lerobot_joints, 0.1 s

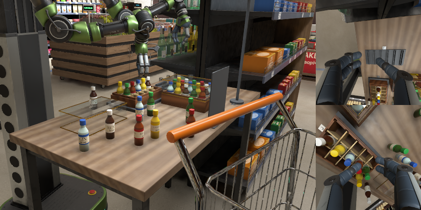R joints -39 22 80 32 -100 95, 461 135 994, 10 -11 -99, 64 -76 15, 32, tips 0 -25 145, 12 24 146, -12 24 146. L joints 48 30 85 29 -101 121, 483 618 1101, -15 5 -99, 93 -34 -16, 32, tips 0 26 145, 12 -24 147, -12 -24 147. Torso joints 788. Base. Camera 1004 -1033 1283, -35 88 -32, 93 37 3
{"right_j1.pos": -38.9, "right_j2.pos": 21.7, "right_j3.pos": 79.8, "right_j4.pos": 32.0, "right_j5.pos": -100.2, "right_j6.pos": 95.0, "right_grip.pos": 25, "right_thumb_x.pos": 0.0, "right_thumb_y.pos": -25.1, "right_thumb_z.pos": 145.3, "right_index_x.pos": 11.5, "right_index_y.pos": 24.2, "right_index_z.pos": 146.0, "right_middle_x.pos": -11.5, "right_middle_y.pos": 24.0, "right_middle_z.pos": 146.3, "left_j1.pos": 47.9, "left_j2.pos": 30.3, "left_j3.pos": 84.5, "left_j4.pos": 29.0, "left_j5.pos": -100.7, "left_j6.pos": 121.1, "left_grip.pos": 26, "left_thumb_x.pos": 0.0, "left_thumb_y.pos": 25.6, "left_thumb_z.pos": 145.4, "left_index_x.pos": 11.5, "left_index_y.pos": -23.8, "left_index_z.pos": 146.7, "left_middle_x.pos": -11.5, "left_middle_y.pos": -24.0, "left_middle_z.pos": 146.6, "t1.pos": 788.1, "forward.pos": 0.0, "left.pos": 0.0, "turn_left.pos": 0.0}

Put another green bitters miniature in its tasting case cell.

{"right_j1.pos": -32.0, "right_j2.pos": 22.0, "right_j3.pos": 79.6, "right_j4.pos": 31.0, "right_j5.pos": -98.3, "right_j6.pos": 97.8, "right_grip.pos": 26, "right_thumb_x.pos": 0.0, "right_thumb_y.pos": -25.4, "right_thumb_z.pos": 145.3, "right_index_x.pos": 11.5, "right_index_y.pos": 24.8, "right_index_z.pos": 145.9, "right_middle_x.pos": -11.5, "right_middle_y.pos": 24.9, "right_middle_z.pos": 146.3, "left_j1.pos": 47.9, "left_j2.pos": 30.3, "left_j3.pos": 84.6, "left_j4.pos": 29.1, "left_j5.pos": -100.7, "left_j6.pos": 121.1, "left_grip.pos": 26, "left_thumb_x.pos": 0.0, "left_thumb_y.pos": 25.9, "left_thumb_z.pos": 144.9, "left_index_x.pos": 11.5, "left_index_y.pos": -24.5, "left_index_z.pos": 146.6, "left_middle_x.pos": -11.5, "left_middle_y.pos": -23.6, "left_middle_z.pos": 146.5, "t1.pos": 788.0, "forward.pos": 0.0, "left.pos": 0.1, "turn_left.pos": 0.0}
